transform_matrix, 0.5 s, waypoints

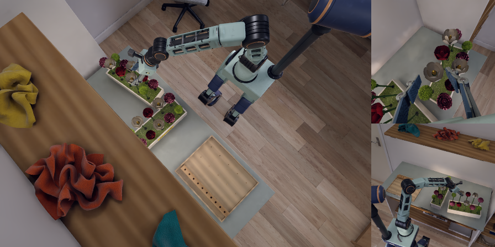R 501 -393 300, 41 -41 -82, -70 -71 0, 70. Base. Camera 647 80 1260, -13 -12 -98, -66 75 0
matrix: 0.586 -0.700 0.408 0.501 -0.571 -0.714 -0.405 -0.393 0.575 0.004 -0.818 0.300; gripper: 0.070
base: 0.000 0.000 0.000

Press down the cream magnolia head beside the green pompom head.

matrix: 0.585 -0.700 0.410 0.517 -0.570 -0.714 -0.406 -0.408 0.577 0.004 -0.817 0.268
